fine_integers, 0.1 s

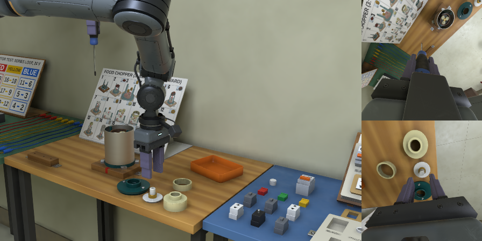R 411 -289 86, 1 0 -100, -93 -37 -1, 38. L 425 115 433, 0 0 -100, -63 -77 0, 30. Base. Camera -109 -1184 514, 54 80 -27, 83 -56 1
41068,-28889,8563,-25953,17605,-72,3846,42511,11543,43347,29563,-10544,-12,2982,0,0,0

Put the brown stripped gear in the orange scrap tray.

41217,-27626,13380,-25969,17627,-27,3846,42515,11557,43376,29572,-10546,-18,53,-5,13,0
